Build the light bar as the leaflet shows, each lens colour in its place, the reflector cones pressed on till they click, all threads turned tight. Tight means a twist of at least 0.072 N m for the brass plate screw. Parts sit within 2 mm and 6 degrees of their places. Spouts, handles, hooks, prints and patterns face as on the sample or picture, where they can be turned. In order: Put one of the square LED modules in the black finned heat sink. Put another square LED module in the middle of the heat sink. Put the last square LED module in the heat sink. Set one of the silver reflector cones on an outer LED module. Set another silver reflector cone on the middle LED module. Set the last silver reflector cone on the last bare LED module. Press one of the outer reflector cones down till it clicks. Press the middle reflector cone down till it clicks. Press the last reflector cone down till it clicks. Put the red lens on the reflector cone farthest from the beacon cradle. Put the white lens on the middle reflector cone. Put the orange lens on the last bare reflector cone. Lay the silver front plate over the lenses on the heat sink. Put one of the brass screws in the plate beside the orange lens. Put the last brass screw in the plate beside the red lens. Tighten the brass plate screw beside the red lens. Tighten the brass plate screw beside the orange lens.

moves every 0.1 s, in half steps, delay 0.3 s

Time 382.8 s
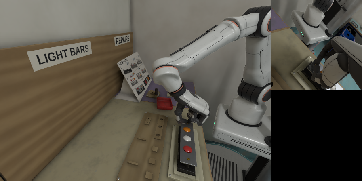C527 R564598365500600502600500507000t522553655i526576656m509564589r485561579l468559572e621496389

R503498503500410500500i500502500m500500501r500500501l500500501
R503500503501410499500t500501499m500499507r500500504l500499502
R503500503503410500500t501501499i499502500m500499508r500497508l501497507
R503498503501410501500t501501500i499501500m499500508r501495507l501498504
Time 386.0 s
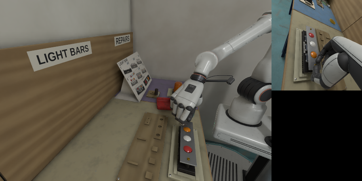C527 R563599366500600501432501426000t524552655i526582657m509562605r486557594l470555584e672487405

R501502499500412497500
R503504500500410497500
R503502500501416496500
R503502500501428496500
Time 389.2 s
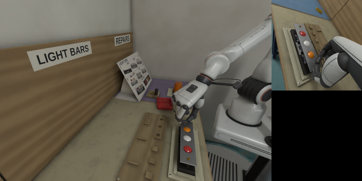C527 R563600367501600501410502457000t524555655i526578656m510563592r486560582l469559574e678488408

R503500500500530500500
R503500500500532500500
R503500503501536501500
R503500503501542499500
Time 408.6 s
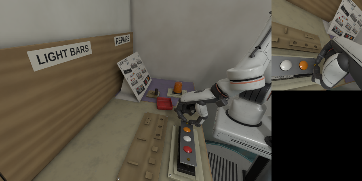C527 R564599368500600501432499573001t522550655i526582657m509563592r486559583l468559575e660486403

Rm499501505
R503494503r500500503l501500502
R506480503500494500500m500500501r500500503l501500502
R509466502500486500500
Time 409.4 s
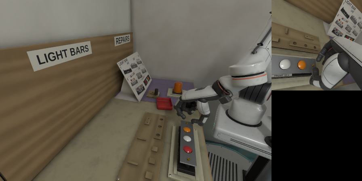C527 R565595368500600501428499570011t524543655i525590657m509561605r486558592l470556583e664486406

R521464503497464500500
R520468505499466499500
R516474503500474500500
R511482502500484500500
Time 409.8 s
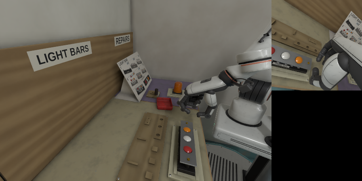C527 R569588369499600502413499549011t524543655i525590657m509561605r486558593l469555584e676488416

R506492503500492500500
hold
hold
hold
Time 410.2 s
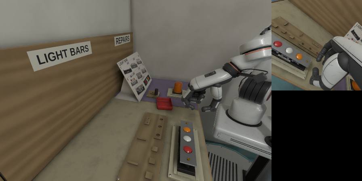C527 R573582369500600501405499531011t524543655i525590657m509561605r486558593l469555584e686492422

hold
hold
hold
hold
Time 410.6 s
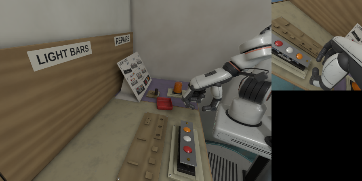C527 R573582369500600502404499530011t524543655i525590657m509561605r486558593l469555584e686492423

hold
hold
hold
hold
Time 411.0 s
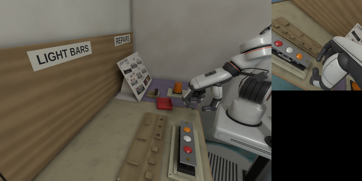C527 R573582369500600501405499530011t524543655i525590657m509561605r486558593l469555584e686492423

done
